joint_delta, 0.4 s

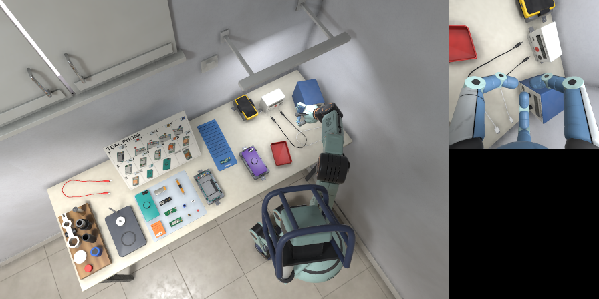R joints 50 10 104 48 45 -19, 422 -333 192, 55 -1 -84, 41 -87 28, 22, tips 0 -19 133, 16 10 133, -16 10 133. Torso joints 157. Base. Camera 47 460 1596, 30 -24 -92, -60 -80 1

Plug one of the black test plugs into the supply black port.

R453624461642417385501t500500500i501499500m499499500 B500500500
